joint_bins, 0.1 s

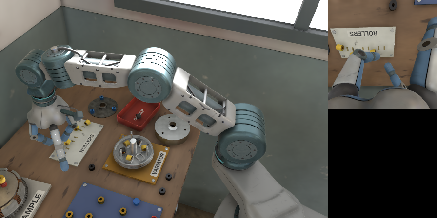R joints 34 -54 52 52 1 76 -37, 681 87 57, 0 0 -100, 55 83 0, 23, tips 0 -21 158, 124 0 138, 0 21 157, -124 0 138. Torso joints 486. Camera 130 449 764, 34 -64 -69, -86 -52 5

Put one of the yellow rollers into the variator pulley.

128 129 127 127 128 130 118 36 128 128 128 128 128 128 128 128 128 128 128 128 128
